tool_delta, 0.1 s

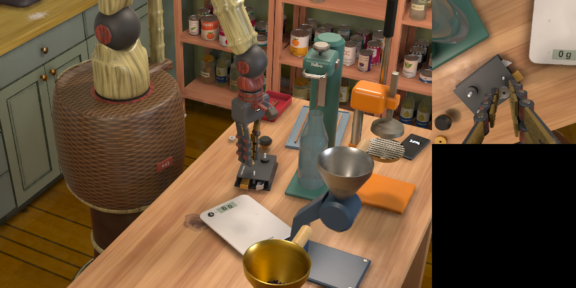R 82 1028 1572, 1 100 1, -75 1 -66, 18. Camera 1116, 0 53 85, 100 1 0

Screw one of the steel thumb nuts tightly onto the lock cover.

R515499508500500494494
